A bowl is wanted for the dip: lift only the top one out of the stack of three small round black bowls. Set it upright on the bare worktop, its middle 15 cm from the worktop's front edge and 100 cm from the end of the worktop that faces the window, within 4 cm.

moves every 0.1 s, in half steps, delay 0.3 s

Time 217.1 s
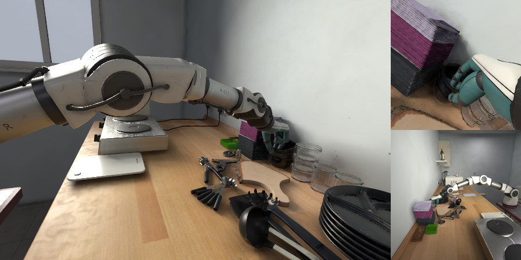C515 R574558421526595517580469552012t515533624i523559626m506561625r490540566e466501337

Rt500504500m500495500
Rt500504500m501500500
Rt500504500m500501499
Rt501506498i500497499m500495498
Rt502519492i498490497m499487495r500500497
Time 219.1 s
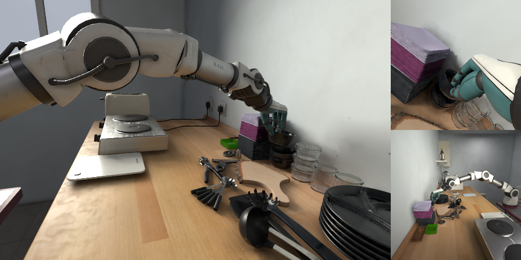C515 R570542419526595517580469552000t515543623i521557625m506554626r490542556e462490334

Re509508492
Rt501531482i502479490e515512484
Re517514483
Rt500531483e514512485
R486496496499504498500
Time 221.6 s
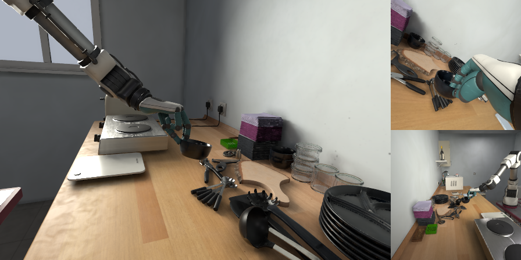C515 R489541380538591485591460485000t510543623i523553624m507556627r490543556e393445334

R402522453495528497500
R419548461496520498500t510531483
R437574470
R453582479
R467576486t511532483m497475483
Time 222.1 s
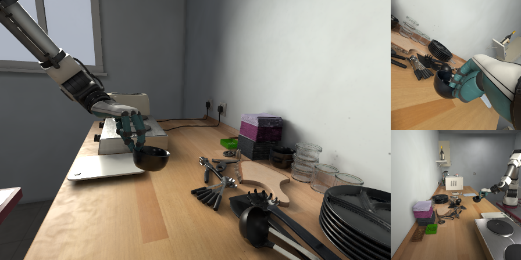C515 R460545364536589472581456462000t510543623i525553624m507556627r490543556e385443330

R482552492498502501500
R490530495
R494520500t512532483
R497516500t511529485i496489495m498478486
R499510498t505514495i498495498m499489495
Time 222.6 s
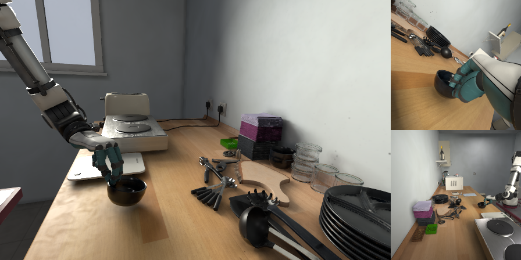C515 R451563360535589470581455461000t511543623i525553624m507556626r490543556e384448341

R499504498t499500500i501500500m500501501
Rt499498500i501502500m500503501
Rt500497500i501504500m500505500
Rt502490500i500510500m500511499r500499503
Rt504489500i500511500m500508499r500499505
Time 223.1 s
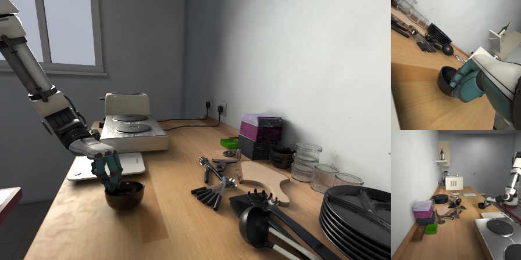C515 R451567360534589470581456461000t511540624i525555625m507556627r490543556e384450345

Ri499509500m500504499r500499506
Rt502497501i499501501r500499506
Rr500499505
hold
hold
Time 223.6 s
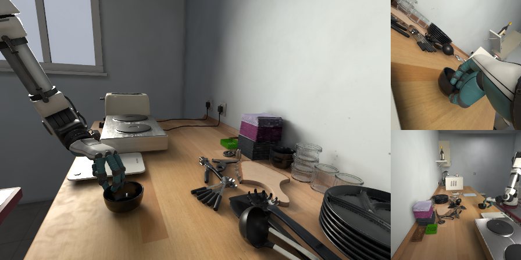C515 R451567360534589470581456461022t514530624i525567625m507566626r490542560e384450345

Rr500500501
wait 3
R499498498
hold
hold
R499482498t501498500i500502500m500501500
R499464498t501486500i500513500m500513500
R499438498t500479500i500520500m500520500
R499418498
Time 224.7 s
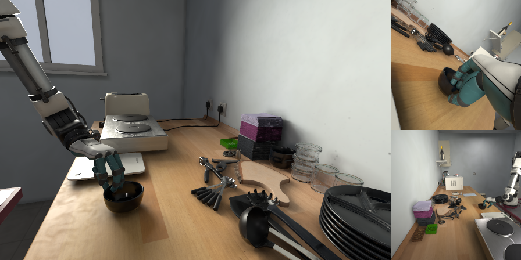C515 R451567360534589470581456461021t514529625i524565626m507565625r490541566e384449344

R499408498
R497410500
R497430500
R498454501
R497476500
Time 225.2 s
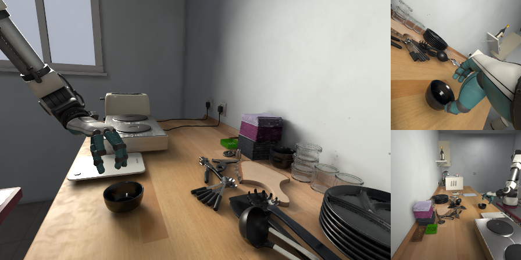C515 R451551360534589470581456461061t515509625i524585626m507585625r490541566e383443329

hold
hold
hold
R500498500
hold
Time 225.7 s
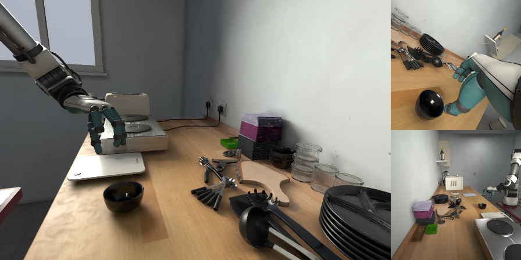C515 R451540360534589470581456461063t514508625i524585626m507585625r490541566e383440320

hold
hold
hold
hold
hold
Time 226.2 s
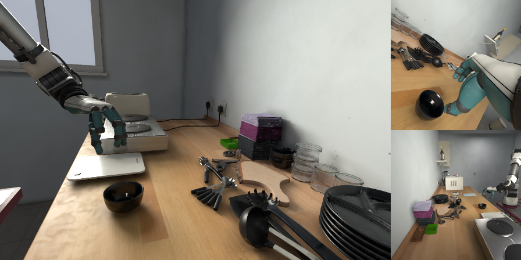C515 R451540360534589470581456461063t514508625i524585626m507585625r490541566e383440320

hold
hold
hold
hold
hold
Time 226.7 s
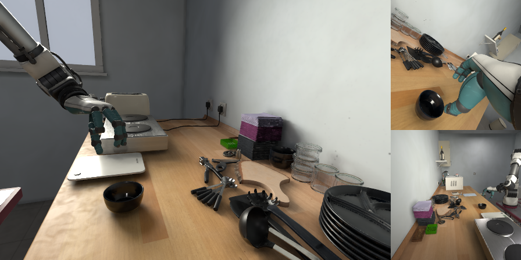C515 R451540360534589470581456461063t514508625i524585626m507585625r490541566e383440320

done
